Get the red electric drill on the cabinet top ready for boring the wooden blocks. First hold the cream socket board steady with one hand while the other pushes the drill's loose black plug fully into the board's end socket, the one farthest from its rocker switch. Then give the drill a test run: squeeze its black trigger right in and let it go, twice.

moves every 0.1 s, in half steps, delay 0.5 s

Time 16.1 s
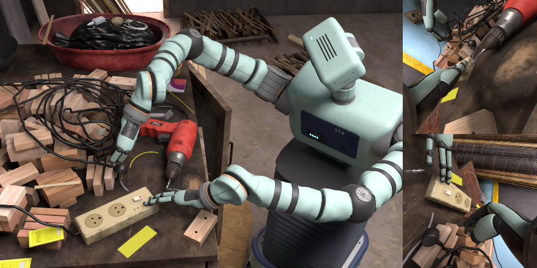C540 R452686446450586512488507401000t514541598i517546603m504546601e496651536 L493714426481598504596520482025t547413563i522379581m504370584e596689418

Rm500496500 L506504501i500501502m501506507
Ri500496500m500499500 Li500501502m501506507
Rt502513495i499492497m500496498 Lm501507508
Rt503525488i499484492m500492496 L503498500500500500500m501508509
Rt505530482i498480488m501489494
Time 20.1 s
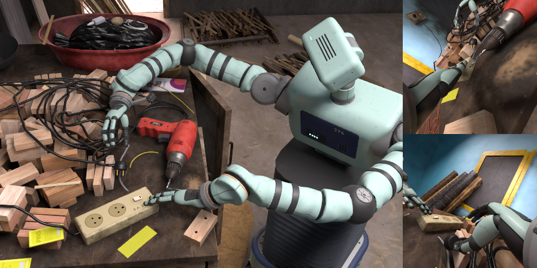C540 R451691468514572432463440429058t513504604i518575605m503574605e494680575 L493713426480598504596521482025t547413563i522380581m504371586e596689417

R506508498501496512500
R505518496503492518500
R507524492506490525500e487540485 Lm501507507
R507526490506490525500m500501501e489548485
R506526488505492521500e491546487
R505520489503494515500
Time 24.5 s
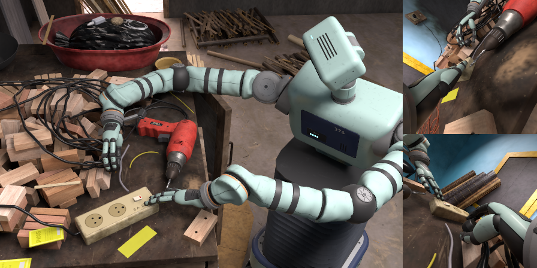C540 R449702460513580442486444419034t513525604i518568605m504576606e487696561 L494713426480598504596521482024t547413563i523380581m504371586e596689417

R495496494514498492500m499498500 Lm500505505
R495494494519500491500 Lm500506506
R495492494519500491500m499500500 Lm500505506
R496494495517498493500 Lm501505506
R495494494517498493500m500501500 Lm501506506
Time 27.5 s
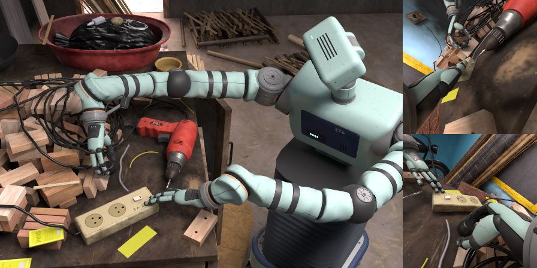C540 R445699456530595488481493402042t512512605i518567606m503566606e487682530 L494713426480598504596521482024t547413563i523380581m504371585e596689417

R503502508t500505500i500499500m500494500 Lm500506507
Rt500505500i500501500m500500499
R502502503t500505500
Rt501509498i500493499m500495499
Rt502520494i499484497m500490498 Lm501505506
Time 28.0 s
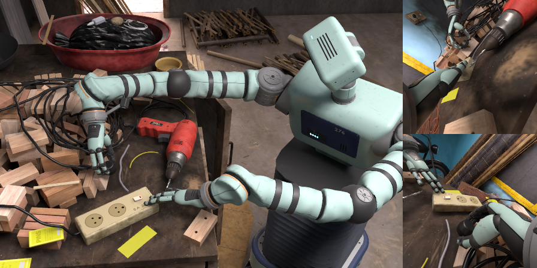C540 R445699456530595488482493402037t513515605i518565606m504565606e487682530 L494713426480598504596521482024t547413563i523380581m504371585e596689417

Rt503530488i499477494m500486497 Lm501505505
Rt503530487i499477493m500486496 Lm501507507
Lm501506505
Rm501486496
Rt503530488i499477493 Lm501504503
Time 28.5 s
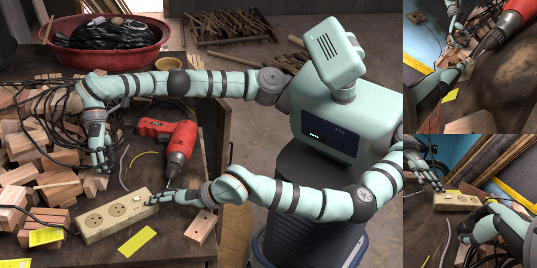C540 R445699457530595488482493402031t513521605i518564605m504564605e487682531 L494713426480598504596521482025t547413563i523380581m503371586e596689417

Lm501504503
Rt503531487m500485496 Lm501504503
Lm500504502
R503498500
R504494502500502500500
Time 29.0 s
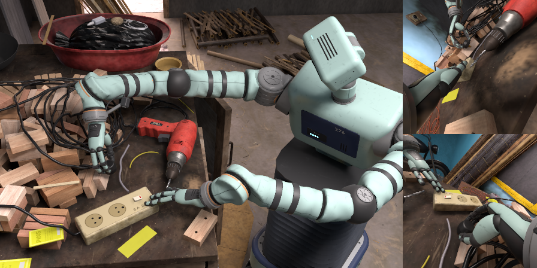C540 R445699457530595488482493402028t513522604i518562605m503563605e487682531 L494713426479598504596521482024t547413563i523380581m504372587e596689417

R507486502500506500500 Lm501506504
R508474501499512498500 Lm500503502
R510466503499514498500t503530488 Lm500505505
R511462502500514500500t502523492i498483495m501488496
R511464502498514501500
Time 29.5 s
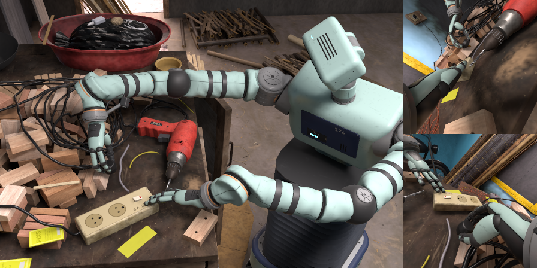C540 R445699457529595488481493402028t513521604i519561605m503562606e487682531 L493714426480598504596521482024t547413563i523380581m504371585e596689417

R508472501498510501500 Lm500505506
R504482502500506500500t503527490i498481495m501488496 Lm500502503
R506490501t504530489i498479494m501487496 Lm500505506
Rt504533487i498477493m501486495 Lm501503504
R503496500 Lm501504505
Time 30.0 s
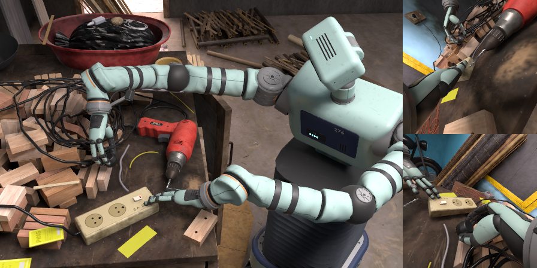C540 R446692457527595484470493405028t512521604i519561605m503561606e486680536 L493714426480598504596520482024t547413563i523379581m504372584e596689417

Rt504533486m501486495 Lm500506507
Lm500505506
R504496499500502503500 Lm500506507
R504496495501506504500
R502496489501510504500
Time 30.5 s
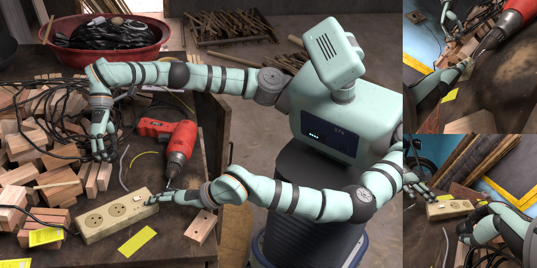C540 R447689457527595483466492406027t512520604i518561605m503561606e486678538 L493714426480598504596520482025t547413563i523379581m504371584e596689417

R503496480500514507500
R502496472503522510500
R501496464504528512500
R503496460502530513500
R505496459503530515500
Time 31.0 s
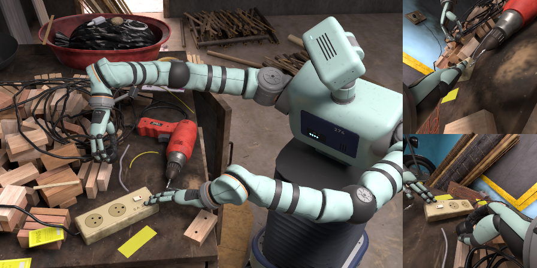C540 R447689456525595482464492407027t512520604i518561605m503561606e486678538 L493713426480598504596521482025t547413563i523380581m504371586e596689417

R502494459503530515500
R501496457503532515500
R502496459502532516500
R504496458501530514500
R504498458502528513500
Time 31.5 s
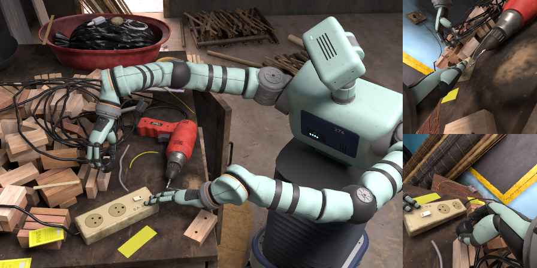C540 R446689447511597480444490418027t512520605i518561605m503560606e487677536 L493713426480598504596521482025t547413563i523380581m504371586e596689417

R502500459504524512500
R502502462503520510500
R503506463501516509500
R503508463502512506500
R501512464501508504500
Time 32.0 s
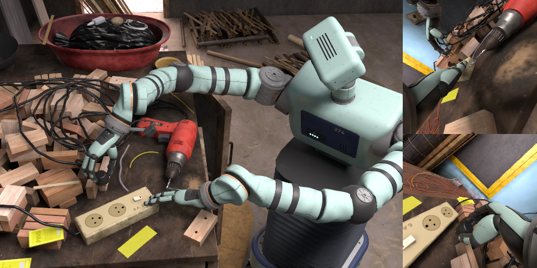C540 R445689435492598482424483438027t513520605i518561605m503560606e489674526 L493713426480598504596521482025t547413563i523380581m504371586e596689417

R501512464501508504500
R501510464501508504500 Lm500506506
R502510466501508504500
R503510470502506503500
R502506479502504503500
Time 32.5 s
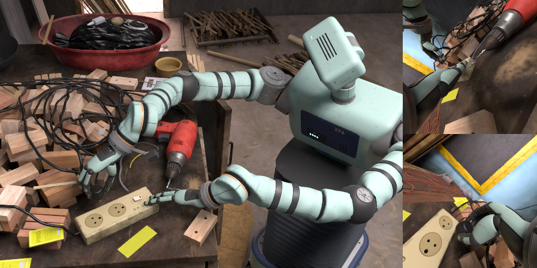C540 R444691425482597486416478451027t514520605i518561605m503560606e493673513 L493713426480598504596521482025t547413563i523380581m504371586e596689417

R502502486
R504502492500502503500
hold
hold
hold
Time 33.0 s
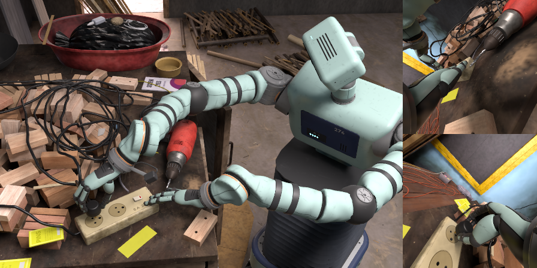C540 R443695416478597489413476457027t514520605i518560605m503560606e500675500 L493713426480598504596521482024t547413563i523380581m504371586e596689417

hold
hold
hold
R505500504t500534486
R505504504
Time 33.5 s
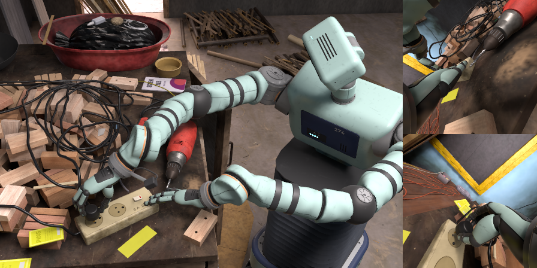C540 R443695414476597489413474459027t514520605i518560605m503559606e502675497 L493713426480598504596521482024t547413563i523380581m504371586e596689417

R506510505 L504502499
R506514505
R505514504
R504512502
R504508502
R504504502e502500493
Re504498492 L503502500
R506498501
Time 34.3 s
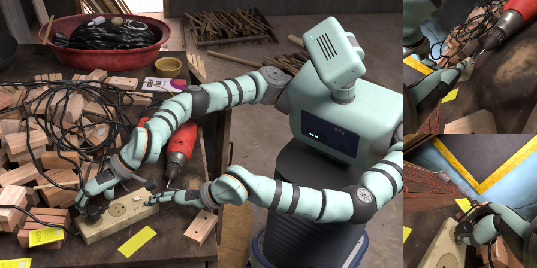C540 R444698415477597489413474459027t513520605i518560605m503560606e501676498 L493713426480598504596521482025t547413563i523380581m504371585e596689417

hold
hold
L504502499
Rt502538482i499474490m501485494
R503506500t504543477i499471488m501483493
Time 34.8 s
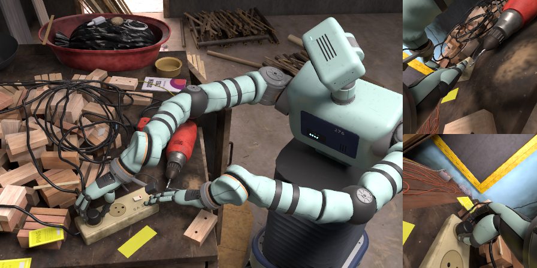C540 R443700415477597489413474459027t513520605i518560605m503560606e500677499 L493714426480598504596521482025t547413563i523380581m504371585e596689417

R503516500i499470487
R504520499500498497500t504544476
R502526499504498495500t504543477m502482493
R502532499504500495500t506542477
R499536498504500495500
R498536497505500494500
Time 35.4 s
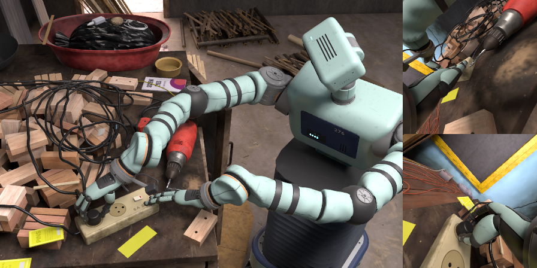C540 R443701415477597488413474459027t513520604i518560605m502560606e500677499 L494713426479598504596521482025t547413563i523380581m504371585e596689417

R498538497507500492500 Lm501505506
hold
hold
Lm502505506
Lm502505505
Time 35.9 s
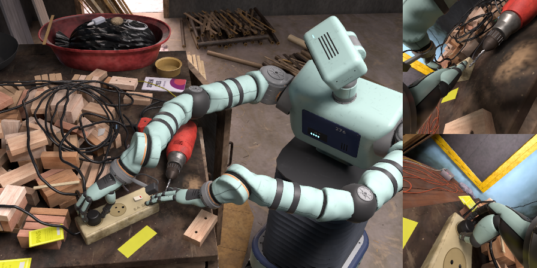C540 R444702415479597489412476458027t513523604i518563605m501562606e500678498 L494713426480598504596521482024t547413563i523380581m503371586e596689418

Lm502505506
hold
Lm501505505
hold
R498536497t504532485i499474492m502484495 Lm501505505
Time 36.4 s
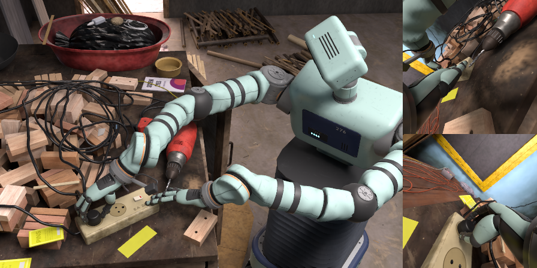C540 R444702415480597490412477458027t513524604i518564605m501563606e502678497 L494713426480598504596521482025t547413563i523380581m504371585e596690418

R496530498t501512497i500491499m501494499 Lm501504504
R496522498t500499500i500501500m500500501 Lm501505505
R494514499t500499500m500501500 Lm501506505
R496506501t500499500i500502500m500501500 Lm500506506
R497504502t501498500i500502500m500502500
Rt501494500i500505500m501505500 Lm499507507
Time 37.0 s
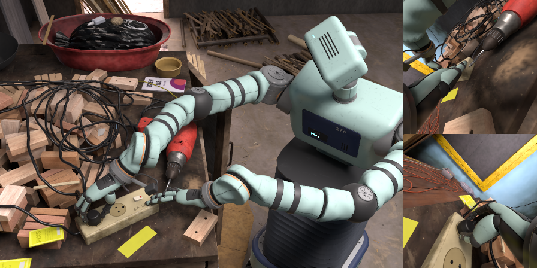C540 R444702415480597490412477458027t513523604i517564605m501563605e502678496 L494713426480598504596521482025t547413563i523380581m504371586e596690418

R500504503t501485501i500510500m502510500
Rt501477500i500514500m502514499
R502498503t501470499i500517500m501516500 Lm499507507
R505492504t501464494i500513498m501516499
R505478504t501468490i500508499m501510500 L504498499
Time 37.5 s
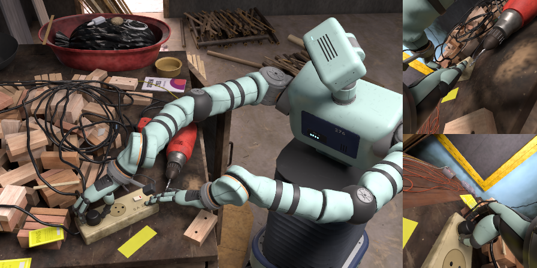C540 R443702415482598491412480458033t512520603i518566605m501565606e502677496 L494714425480598504596521482025t547413563i523380581m505371585e596690417

R506462505500498500500t500487495 L506488498
R513452518500496500500t499505502 L512474499
R516448533502492499500t499512506 L516462498m498504504
R523448552503484498500 L526454498m499497498
R529452568505478496500 L538452497m500494494
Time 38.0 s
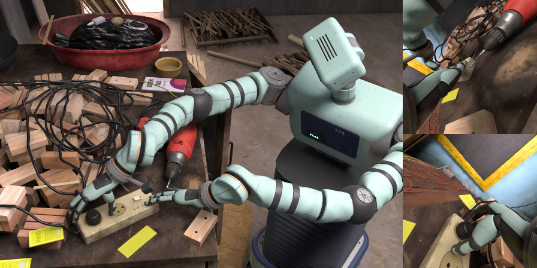C540 R443701415482598492412480458080t514492603i518586605m503585606e503677496 L493713426480598504596521482024t547413563i523380581m504372586e596689417

R532456581505476496500e460486588 L550452493m501494494
R535462586505472494500 L559452489
R538472589507470492500 L565454487
R537482592508468494500 L565454487
R538490593508466494500 L561456488
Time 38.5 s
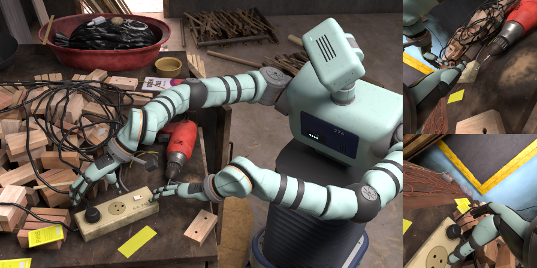C540 R446689421483598491415481451080t513487602i518589604m503589605e498672504 L496706425481598503596520482022t547413563i523380581m503377592e598685415

R538496593509466491500 L553462491
R538498593509466491500 L540472493
R538500593510466493500 L526482496
R538500593510466493500 L515490497
R540500592509466491500
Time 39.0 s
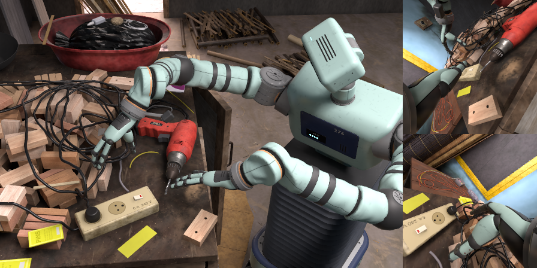C540 R455680445488599493430487429080t513489603i518589604m504590605e489669532 L512693422480598503596520482024t547413563i523380581m504371586e611680406

R539504588507470492500 L503498500
R536510583505474494500
R534520577505480494500
R532526568504484495500
R529528560503488498500
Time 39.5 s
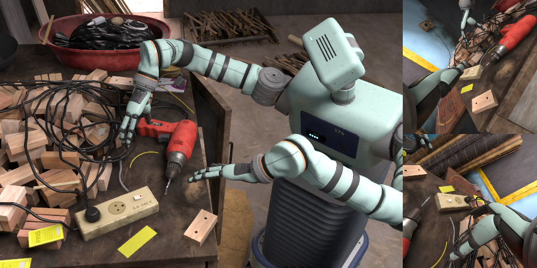C540 R465680471495600498456495410080t513489603i518589604m504590606e490669558 L521687421481598503596520482024t547413563i523380581m504371586e618677403

R523526552503492498500
R518520539502494496500
R513512525
R508504511502498499500
hold
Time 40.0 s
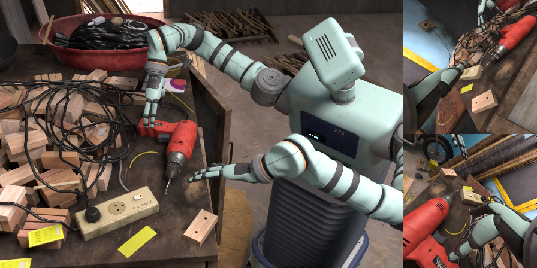C540 R475685493499600501477501403080t513489603i518589604m504590606e500666580 L521686421481598504596519482024t547413563i523380581m504371586e618677403

hold
hold
hold
hold
hold
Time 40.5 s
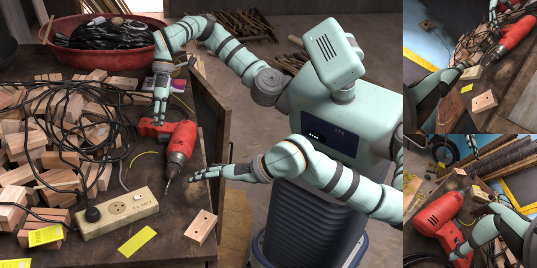C540 R479690502500600503482503402080t513489603i518589604m504590606e509664589 L521687421481598504596519482024t547413563i523380581m504371586e618677403

hold
hold
hold
hold
hold
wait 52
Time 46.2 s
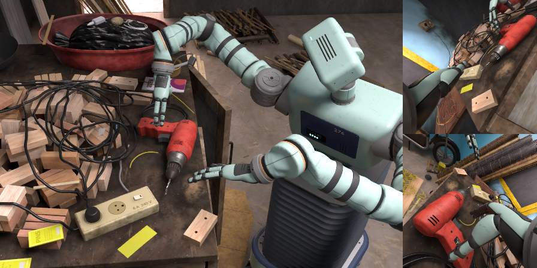C540 R479690502501600503482503402080t513489603i518589604m504590606e508664589 L521687421481598504596519482024t547413563i523380581m504371586e618677403

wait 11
R503506500498500501500
R504518502e500506503
R505532504497502500500e503506508
R507540502496502501500
R506540501
R504536502498502501500
R503530500
R503524500
R503518500
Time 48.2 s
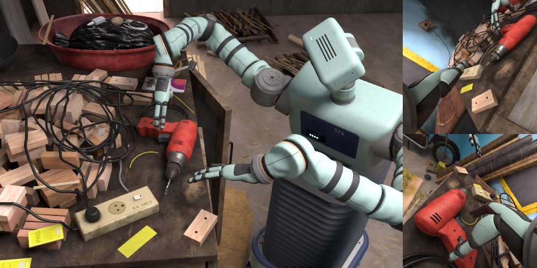C540 R479695502500600502482502402080t513489603i518589604m504590606e510664591 L521687421481598504596519482024t547413563i523380581m504371586e618677403

R503508500
R503502500
hold
hold
Ri500499501
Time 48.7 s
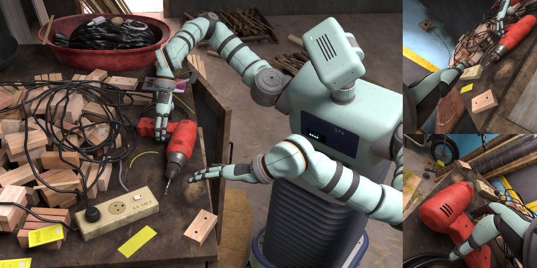C540 R479705502500600500480500402080t513489603i518589604m504590606e512664593 L521687420481598504596519482024t547413563i523380581m504371586e618677403

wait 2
Rt499507502m500497500
Rt499513501m500492499
Rt499515501m500489500
Rt500511500m500501500
Rt500510502i500489503m500495501
Rt501526501i499478504m500488501
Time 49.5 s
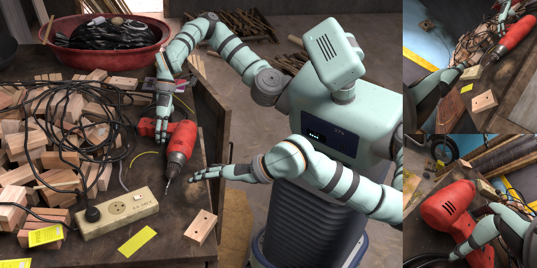C540 R479707502500600500480500402080t513489603i518590604m504590606e512664593 L521687420481598504596519482024t547413563i523380581m504371586e618677403

Rt502540496i499470504m500482500
Rt502540495i499475502m500487499
Rt502541492i499476501m500488498
hold
Rm500489499
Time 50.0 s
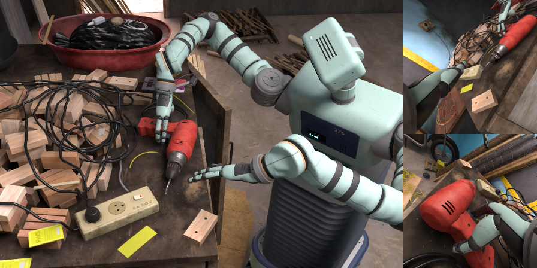C540 R480707502500600500480500402074t513500605i518588605m504586605e512664593 L521687421481598504596519482024t547413563i523380581m504371586e618677403

hold
hold
hold
R503498500500500500500
hold
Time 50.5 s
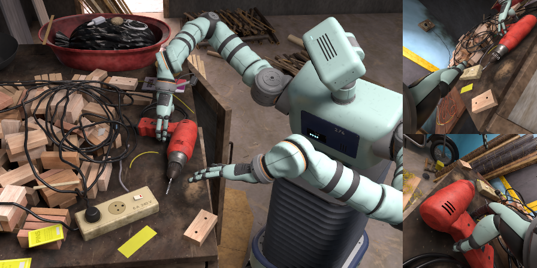C540 R480706502500600499481499402065t513502605i517581607m504579606e512664593 L521687421481598504596519482024t547413563i523380581m504371586e617677403

hold
hold
Rt502531497i500483502m500492500
Rt501511500i500495501m500497500
Rt500499500i500501500m500501500
